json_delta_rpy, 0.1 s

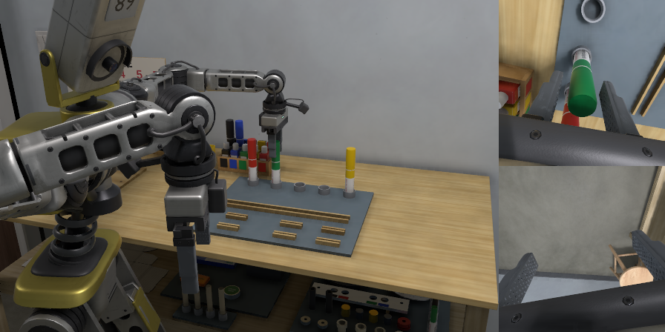R 301 -364 1127, 0 0 -100, 0 100 0, 110. L 397 508 950, 0 -1 -100, -30 -95 1, 44. Base. Camera 423 -987 1524, -7 92 -38, 100 6 -4

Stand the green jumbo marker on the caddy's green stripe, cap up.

{"left": {"grip": 0.15}}
